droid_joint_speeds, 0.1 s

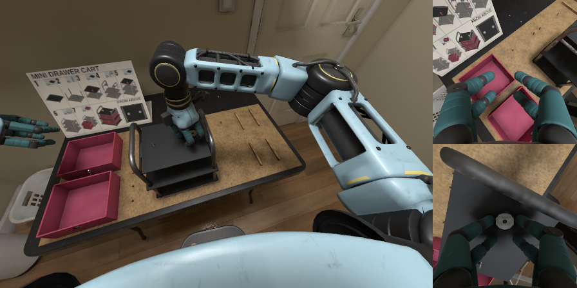R joints 94 14 -83 94 94 -97 -131, 420 21 229, 0 0 -100, -85 -53 0, 32, tips 18 -24 131, 19 24 131, -19 21 130, -19 -21 130. L joints 128 97 -112 108 104 -73 66, 469 409 278, 47 -33 -82, -58 -82 0, 30, tips 19 22 131, 19 -24 131, -19 -23 131, -19 22 131. Torso joints 641. Base. Camera 124 -12 591, 57 -11 -82, -19 -98 0

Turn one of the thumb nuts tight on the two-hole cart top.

[-0.01, -0.01, 0.02, 0.00, -0.01, -0.01, 0.00, 0.71, 0.000, 0.000, 0.000, 0.000, 0.000, 0.000, 0.000, 0.010, 0.003, 0.000, 0.000, 0.000, 0.00, 0.00, 0.00, 0.00, 0.00, 0.00, 0.00, 0.73, 0.000, 0.000, 0.000, 0.000, 0.000, 0.000, 0.000, 0.000, 0.000, 0.000, 0.000, 0.000, 0.000, 0.000, 0.000, 0.00]
